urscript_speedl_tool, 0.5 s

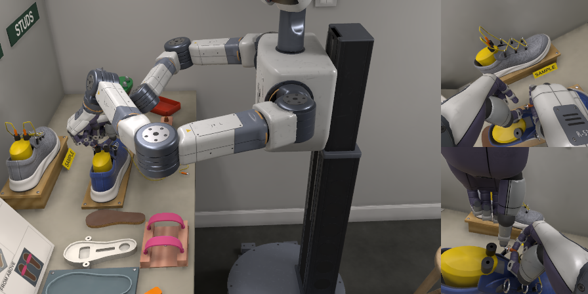R -397 765 1175, -30 89 -34, -95 -23 23, 0, tips 17 37 105, 19 53 108, 7 45 62, -10 43 56, -22 42 51. L -398 717 1144, 14 97 19, 98 -17 13, 4, tips 15 -33 124, 15 -61 126, 6 -43 74, -10 -40 66, -22 -39 59. Base. Camera 870, -1 54 84, 100 1 0

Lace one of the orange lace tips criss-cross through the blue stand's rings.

speedl(in_tool([0.014, 0.000, 0.010, 0.14, 0.56, -0.12]), a=5) # right
rq_move(255) # right
set_thumb([0.000, 0.000, 0.000]) # right
set_index([0.000, 0.000, 0.000]) # right
set_middle([0.000, 0.000, 0.000]) # right
set_ring([0.000, 0.000, 0.000]) # right
set_little([0.000, 0.000, 0.000]) # right
speedl(in_tool([0.003, -0.001, 0.034, 0.01, -0.16, -0.03]), a=5) # left
rq_move(244) # left
set_thumb([0.000, 0.000, 0.000]) # left
set_index([0.000, 0.000, 0.000]) # left
set_middle([0.000, 0.000, 0.000]) # left
set_ring([0.000, 0.000, 0.000]) # left
set_little([0.000, 0.000, 0.000]) # left
set_base([0.000, 0.000, 0.000])
